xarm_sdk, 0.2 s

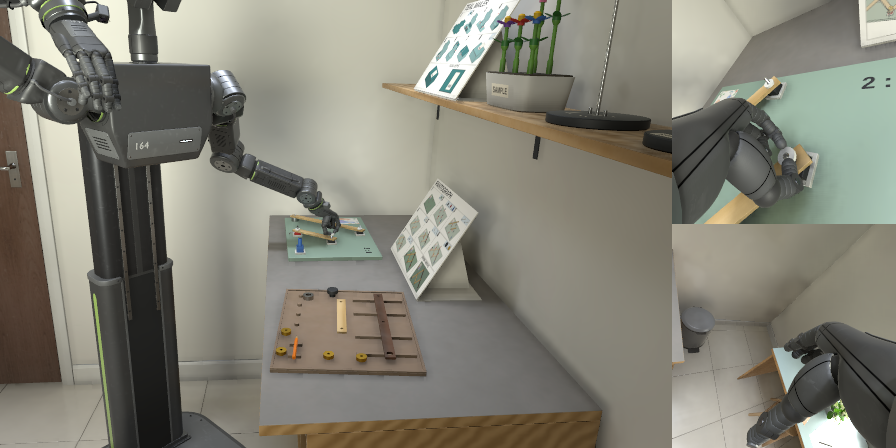R 452 -305 582, 0 0 -100, 100 0 0, 81, tips 13 -10 103, 18 89 104, 3 90 105, -11 90 102, -24 88 86. L 66 668 45, 13 1 -99, 6 -100 0, 6, tips 15 -25 90, 16 -52 91, 6 -37 56, -8 -35 50, -18 -33 46. Base. Camera 1264 -676 657, -63 72 -30, 74 67 3
right.set_servo_cartesian([452.3, -305.4, 581.9, -179.9, 0.0, 90.0])
right.set_gripper_position(850)
right.move_thumb(12.5, -10.4, 103.3)
right.move_index(17.7, 89.0, 104.3)
right.move_middle(3.3, 89.6, 105.3)
right.move_ring(-10.5, 89.9, 102.2)
right.move_little(-23.7, 87.8, 85.8)
left.set_servo_cartesian([65.9, 668.3, 45.2, -179.8, -7.7, 3.5])
left.set_gripper_position(64)
left.move_thumb(14.9, -25.5, 90.0)
left.move_index(15.6, -51.5, 91.1)
left.move_middle(5.6, -36.8, 56.2)
left.move_ring(-8.1, -35.0, 49.5)
left.move_little(-18.0, -33.4, 45.5)
base.move(0.0, 0.0, 0.0)

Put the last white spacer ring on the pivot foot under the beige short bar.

right.set_servo_cartesian([452.3, -305.4, 581.8, -179.9, 0.0, 90.0])
left.set_servo_cartesian([66.2, 668.5, 35.9, -179.9, -7.7, 3.5])
left.set_gripper_position(0)
left.move_thumb(15.3, -28.4, 88.8)
left.move_index(15.2, -49.6, 90.3)
left.move_middle(5.6, -36.7, 56.7)
left.move_ring(-8.1, -35.1, 49.3)
left.move_little(-17.7, -33.5, 45.5)
base.move(-0.2, -0.1, 0.0)
